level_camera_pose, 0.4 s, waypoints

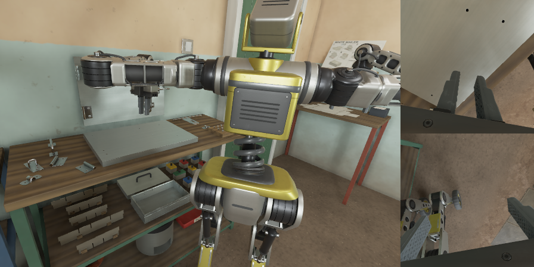R 615 160 793, 0 100 0, 96 0 -26, 110. L -235 248 858, -3 100 -7, 90 0 -44, 22. Base. Camera 415, 2 36 93, 100 -6 0
R654540448500600500596500474110 L441562465497600493590500456022 B500500500

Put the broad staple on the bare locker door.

L410570447495599491588500452022
